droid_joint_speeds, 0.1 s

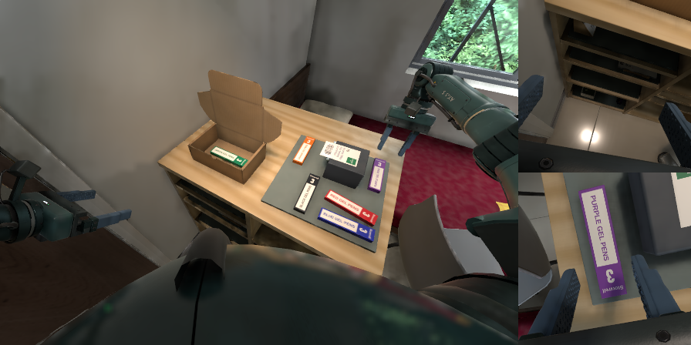R joints 65 53 -55 42 -102 107 -154, 467 -516 109, -26 22 -94, 64 77 0, 50. L joints -11 45 13 129 -115 71 -16, 409 279 144, 56 -43 -71, -61 -79 0, 110. Torso joints 397. Base. Head -12 50. Camera 105 -16 541, 63 -13 -77, -21 -98 0

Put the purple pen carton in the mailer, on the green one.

[-0.35, 0.15, 0.05, 0.38, 0.15, -0.19, 0.19, 0.55, 0.00, 0.00, 0.00, 0.00, 0.00, 0.00, 0.00, 0.00, 0.000, 0.000, 0.000, 0.00, 0.00, 0.00]
